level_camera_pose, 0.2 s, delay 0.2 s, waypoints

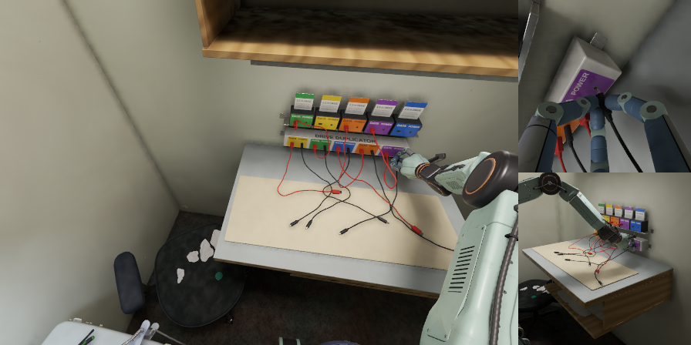R 579 649 617, 3 52 85, 0 85 -52, 10, tips 0 -17 147, 13 2 144, -7 -6 141. Base. Head 8 50. Camera 1554, 0 77 64, 100 0 0
R645662404503552585500585448010t500500500i500500500m500500500 B500500500 E500500

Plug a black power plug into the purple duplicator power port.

R645662405496558581502581442011i479491487m519501490
